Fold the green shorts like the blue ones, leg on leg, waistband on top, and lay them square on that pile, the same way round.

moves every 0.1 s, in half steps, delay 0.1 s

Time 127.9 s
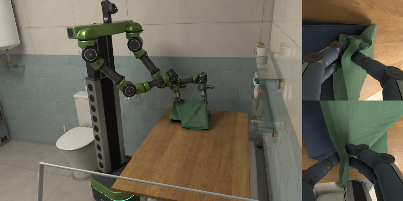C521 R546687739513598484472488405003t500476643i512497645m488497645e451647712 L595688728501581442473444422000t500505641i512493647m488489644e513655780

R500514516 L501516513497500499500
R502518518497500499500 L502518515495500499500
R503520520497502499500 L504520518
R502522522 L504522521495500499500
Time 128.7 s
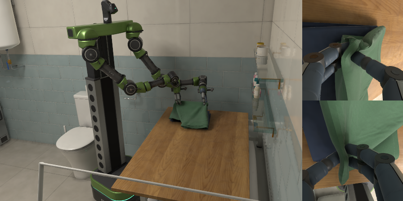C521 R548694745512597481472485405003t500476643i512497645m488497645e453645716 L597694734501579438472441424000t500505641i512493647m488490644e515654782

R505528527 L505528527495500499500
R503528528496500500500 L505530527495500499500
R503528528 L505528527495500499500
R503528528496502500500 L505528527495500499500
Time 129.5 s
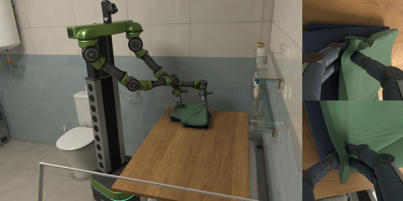C521 R550704753511596476471480406003t500476643i512497645m488497645e458638722 L600704743502575434471437428000t500505641i512493647m488490644e520650786

R501518521498500501500 L502518518496500500500
R502516518497500499500 L502516515
R500514516 L501512513
R501510513 L500510512
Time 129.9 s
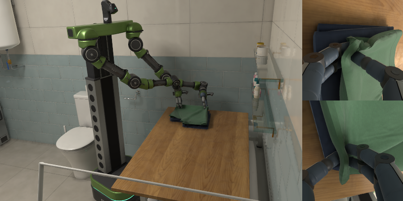C521 R551707756511596474471478407003t500476643i512497645m488497645e460635724 L600708745501574432472435429000t500505641i512493647m488490644e523648788

R498506508500500500500 L500504507499500498500
hold
hold
Lt500482490
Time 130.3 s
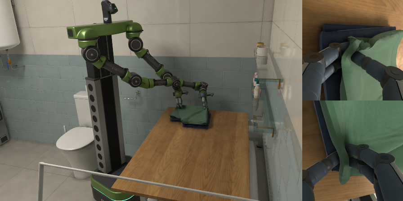C521 R551708757510596474471478407004t500476643i512497645m488497645e461633725 L601708746502573432471435430000t500505641i512493647m488490644e525647788

L498498501
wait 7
R498498501 L500498500
R501498502
R504500502 L503498501
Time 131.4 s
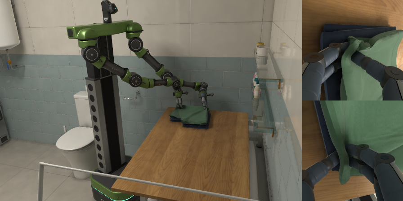C521 R552708757510596474471478407004t500476643i512497645m488497645e461633725 L601708746502573432471435430000t500505641i512493647m488490644e525647789

R504500502 L505498501
R504500502 L505498501
R503500501 L505498501
hold
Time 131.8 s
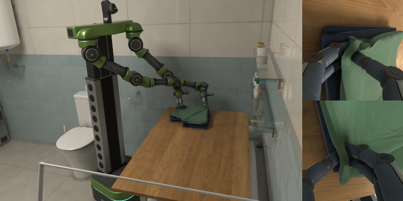C521 R553708758510596474471478407004t500476643i512497645m488497645e463630726 L602709747502573432471435430000t500505641i512493647m488490644e527645789

hold
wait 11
R498498501t500521493i500486492m500486492 Lt500485492i500521489m500510496
Rt500511497i500504498m500504498 Lt500500499i500505495m500499499
R498496501t500500501i500524502m500524502 L500496500t500518504i500486499m500487502
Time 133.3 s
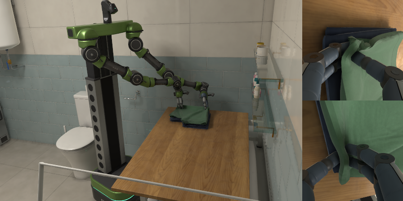C521 R553708758510596474471478407005t500477643i512499645m488499645e463630726 L602709747502573432471435430000t500505641i512492647m488489644e527645789

R498494501t500494502i500529502m500529502 L500494500t500524505i500480500m500483503
R498494501t500491503i500527501m500528501 L497492499t500524504i500479500m500484503
R498492501t500494501i500514500m500514500 L496492500t500513501i500488500m500492501
R497492502t500499500i500504500m500505500 L496494500t500503500i500496500
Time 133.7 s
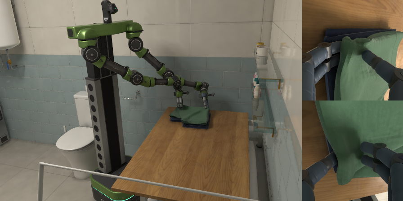C521 R553707758510596474471478407038t500471645i512526646m488527646e463630726 L603708747502573432471435430038t500529646i512474646m488475646e527645789

R498492504m500499500 L497494502m500497500
R498492504 L497492502
R498492504 L497492502i500501500
R498490504 L497492502m500500501
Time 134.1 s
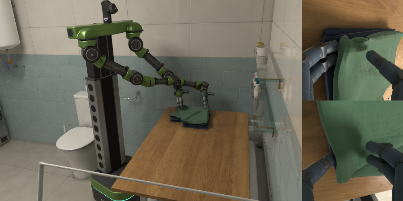C521 R553706759510596474471478407040t500471645i512528647m488528646e463630726 L603707747502573432471435430041t500529646i512472647m488471646e527645789

R498490504 L499492505m500501500
R498490504 L501492509
R499490505 L501490513
R499490505 L502490518
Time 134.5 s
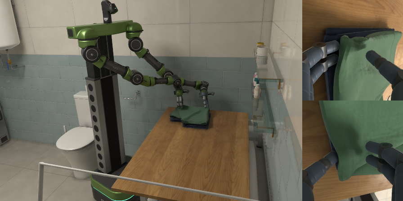C521 R554705759510596474471478407040t500471645i512528647m488528646e463629727 L603706748502573432471435430041t500529646i512472647m488472647e527645789

R499490505 L503490520
R499488505 L504490521
R499488505 L504490521
R499488503 L504490518
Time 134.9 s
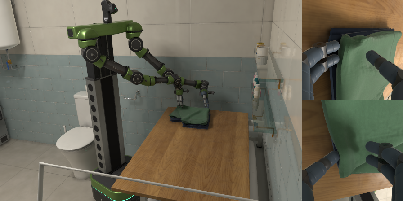C521 R554704760510596474471478407040t500471645i512528647m488528646e464629727 L604705751502573432471435430040t500529646i512472647m488472647e528644791

R498486501 L502490515
R497486499 L500488512
R496486500 L499484510
R494484501 L499482510
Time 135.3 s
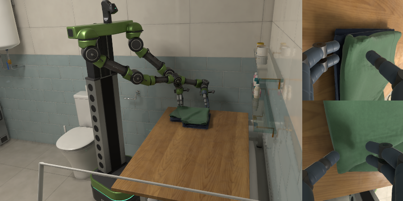C521 R554702760510596474471478407039t500471645i512528647m488528646e464629727 L605704754502573432471435430040t500529646i512472647m488472647e529643792

R494484501 L498480508
R493484500 L498480508
R493484500 L497478507
R493484500 L497478507
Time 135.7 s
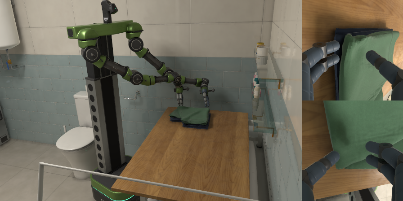C521 R553700761510596474471478407039t500471645i512528647m488528646e463630727 L605701755502573432471435429040t500529646i512472647m488472647e528644792

R494482501 L496478505
hold
hold
hold
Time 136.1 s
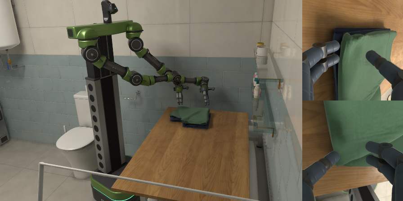C521 R553698761510596474471478407039t500471645i512528647m488528646e462631727 L605699756502573432471435429040t500529646i512472647m488472647e527645793

L497496499
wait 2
R492492486499500498500t500491500i500509500m500509500 L495488496504500500500t500507500i500492500m500492500
R486488473500500496500t500483500i500517500m500517500 L493480493509498499500
R480486460t500476500i500524500m500524500 L488474488512498497500t500506500
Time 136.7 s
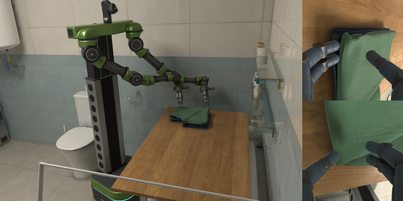C521 R553697760511596474471478407048t500467645i512532647m488532646e461633726 L605698756502574433471436429047t500533646i512469647m488469647e526646792

R476484454501500495500t500474500i500527500m500527500 L484472486514498496500
R476484449501500495500t500473500i500527499m500523500 L483470484514498496500
R475484447501500495500t500479500i500522500m500522500 L482470483517498497500
R474484446500500493500 L479472480517498497500
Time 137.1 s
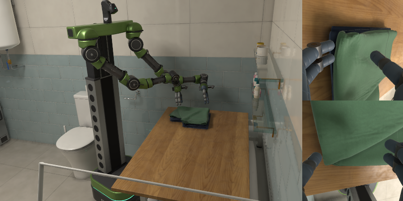C521 R549695752514596475470480407120t500430646i512569647m488566647e454642721 L603693753504580440471443423055t500536646i512465647m488464646e520650790

R472484442500498493500t500494500i500505500 L476472480517498497500
R469484437500498493500t500498500 L473474479517498497500
R469486434500500493500 L469474477517498497500
R467488431500500493500 L468478475518498496500
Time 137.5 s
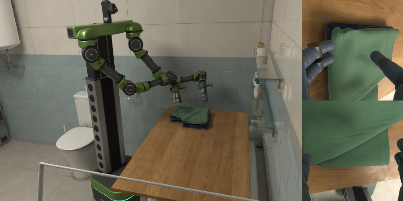C521 R546692744518595475471481406126t500425646i512573647m488574647e448649715 L600690751506584447471450418055t500536646i512464647m488464646e515654787

R465490428500500493500 L465482474518498496500
R464492426500498493500 L462486472521500496500
R461494421500498493500 L461490470523498495500
R458496416500500493500 L453494465529498494500
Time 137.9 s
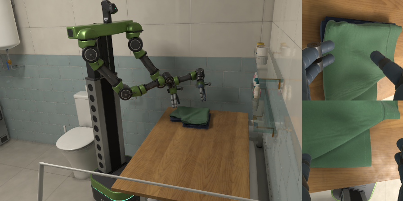C521 R541691733522595476470483406126t500425646i512573647m488574647e440655710 L595687747509589456471460413055t500536646i512464647m488464646e509658783

R454498409502500492500 L448496461534498494500
R449498402502500492500 L438498456538496493500
R446498397501498490500 L430498451540496492500
R443500394501498490500 L422500449542496493500
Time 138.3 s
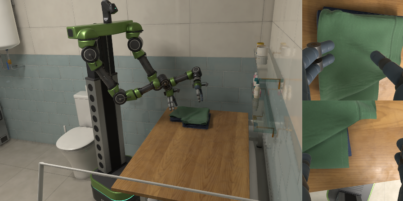C521 R534691718526594477470485406126t500425646i512573647m488574647e430661703 L587687741513596474471478407055t500536646i512464647m488464646e500662778

R442500390501498490500 L417500448542496493500
R440500391502500492500 L414502447542496493500
R440498391502500492500 L412504448542496493500
R444498396501500490500 L413504450542496493500
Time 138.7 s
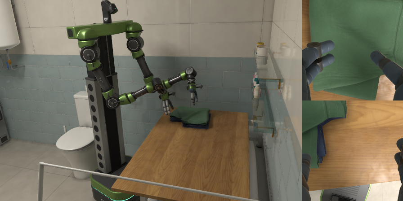C521 R523691699532592479470488405126t500425646i512573647m488574647e418665698 L572688733518598500473505404055t500536646i512464647m488464646e491665774

R448498403501498490500 L418504454542496493500
R451500408 L424506460542496493500
R454500413499500494500 L430506466540496492500
R455502415500500496500 L436508471536498494500
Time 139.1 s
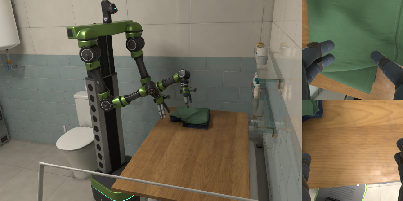C521 R516691685536591479470490405126t500425646i512573647m488574647e410667695 L561689727521595521475526407055t500536646i512464647m488464646e484666770

R458502416500500496500 L440508475532498495500
R459502417500500496500 L444508478527498495500
R461502421500500496500 L445510480526498496500
R462502427500500496500 L446512481526498496500
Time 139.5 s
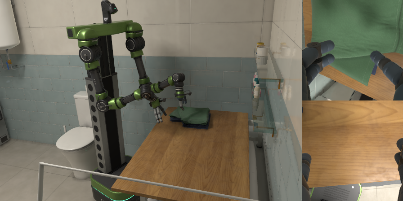C521 R510691672539590480470491405126t500425646i512573647m488574647e406668694 L552691723524589538478543412055t500536646i512464647m488464646e481667768

R463502431500500496500 L450514484526498496500
R467502438 L454516486523498495500
R470502443500500496500 L457516487523498495500
R476502454 L460518489523498495500
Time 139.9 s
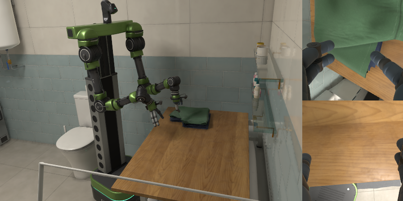C521 R504692661541589480470492405126t500425646i512573647m488574647e403668693 L544693721526583550480555419055t500536646i512464647m488464646e478667767

R480502463500500496500 L466518490524498497500
R485500472 L474518492524498497500
R487500480 L481518495521498496500
R491500485 L485518498517498497500
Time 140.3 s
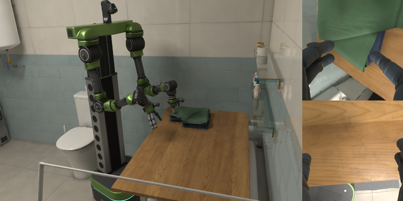C521 R501692655543588480470493405126t500425646i512573647m488574647e402668692 L539696720527575561482566427055t500536646i512464647m488464646e477666765

R493500488 L488518500
R494498490 L494518501
R495498491 L495520503502500499500
R495498491 L496522505
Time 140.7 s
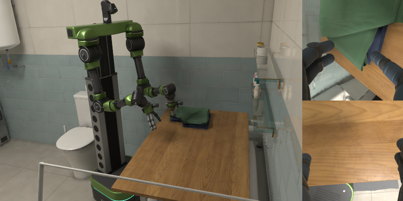C521 R500692653543588480470493405126t500425646i512573647m488574647e402668692 L538699719527571565484570431055t500536646i512464647m488464646e477666764

L496524505
R495498496 L499524505500500500500
R496498498 L500522507
R496498498 L500522507
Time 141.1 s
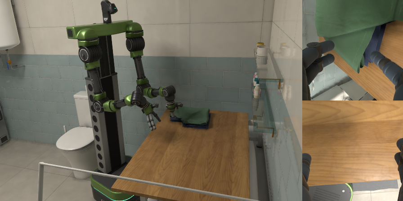C521 R499692651543588480470493405126t500425646i512573647m488574647e402668692 L538703720527570566484571431055t500536646i512464647m488464646e476667765

L500522507
hold
L500508504
hold
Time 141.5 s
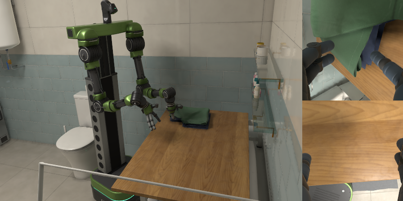C521 R499692651543588480470493405126t500425646i512573647m488574647e402668692 L538706721527570566484571431055t500536646i512464647m488464646e476667766

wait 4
R501500502
L499500503
hold
hold
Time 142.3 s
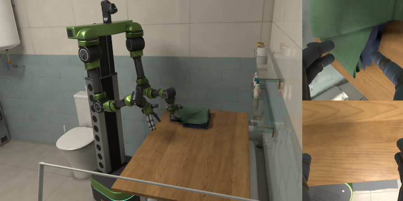C521 R500692651543588480470493405126t500425646i512573647m488574647e402668692 L538706721527570565484570431055t500536646i512464647m488464646e476667766

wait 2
L499500503
L499502505t500501500
L499506510
L498508513
L499508514
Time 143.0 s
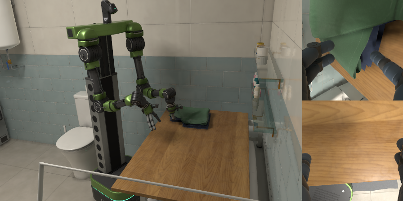C521 R500692651543588480470493405126t500425646i512573647m488574647e402668692 L538707722528571565484570431054t500535645i512464647m488464646e475667767

L499506517
L500506519t500503500
L501504521t500504500
L503504520t500505501
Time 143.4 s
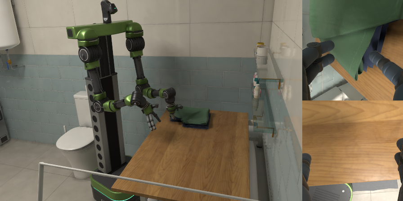C521 R499692651543588480470493405126t500425646i512573647m488574647e402668692 L538707724527571565483570431053t500534645i512464647m488464646e474668769

L503502520
L503502520503500501500t500506501
L503502520
L504500521t500506501
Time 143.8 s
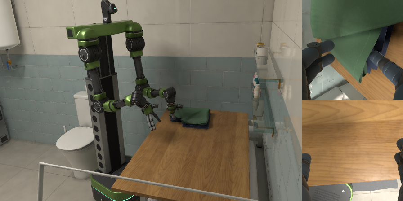C521 R499692651543588480470493405126t500425646i512573647m488574647e402668692 L539707726527571565483570431054t500535645i512464647m488464646e474668770

L504498521
R499498503 L504498521t500506501
L504500518
L504502518
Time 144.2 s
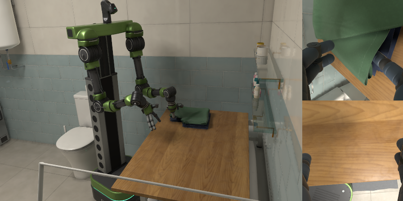C521 R499692651543588480470493405126t500425646i512573647m488574647e402668692 L539706728527571565483570431056t500538646i512464647m488464646e473668771

L504502518
L505502520
L505502520t500503501
L504502518
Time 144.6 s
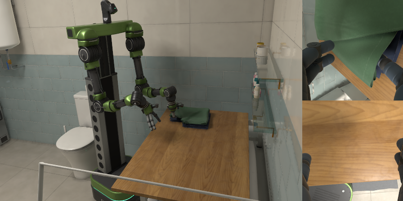C521 R499692651543588480470493405126t500425646i512573647m488574647e402668692 L540706731527571565483570431057t500538646i512464647m488464646e473668772

L503502517
L502502515t500502500
hold
hold
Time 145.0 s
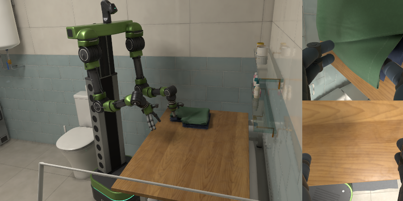C521 R499692651543588480470493405126t500425646i512573647m488574647e402668692 L541706733527571565483570431057t500538646i512464647m488464646e473668773

Lt500501500
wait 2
L494502506t500501500
L488502507
L480500510t500501500
